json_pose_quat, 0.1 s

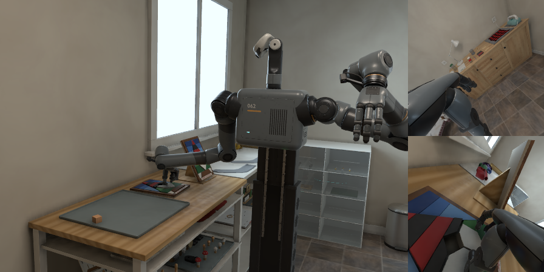R -100 -607 31, 1 0 -100, -100 5 -1, 29, tips 18 15 108, 27 76 109, 6 45 65, -13 42 58. L 479 371 476, 0 0 -100, -100 0 0, 96, tips 17 13 122, 29 -106 123, 6 -107 125, -18 -107 121. Base. Camera 1516 395 603, -89 -44 -15, -44 90 3
{"right": {"position": [-0.100, -0.607, 0.031], "rotation": [0.004, -0.690, 0.723, -0.005], "gripper": 0.029, "thumb": [0.018, 0.015, 0.108], "index": [0.027, 0.076, 0.109], "middle": [0.006, 0.045, 0.065], "ring": [-0.013, 0.042, 0.058]}, "left": {"position": [0.479, 0.371, 0.476], "rotation": [0.000, 0.707, -0.707, 0.000], "gripper": 0.096, "thumb": [0.017, 0.013, 0.122], "index": [0.029, -0.106, 0.123], "middle": [0.006, -0.107, 0.125], "ring": [-0.018, -0.107, 0.121]}, "base": [0.000, 0.000, 0.000]}

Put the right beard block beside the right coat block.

{"right": {"position": [-0.082, -0.608, 0.042], "rotation": [0.004, -0.706, 0.708, -0.005], "thumb": [0.017, 0.015, 0.108], "index": [0.026, 0.077, 0.108], "middle": [0.006, 0.044, 0.068], "ring": [-0.013, 0.041, 0.061]}}
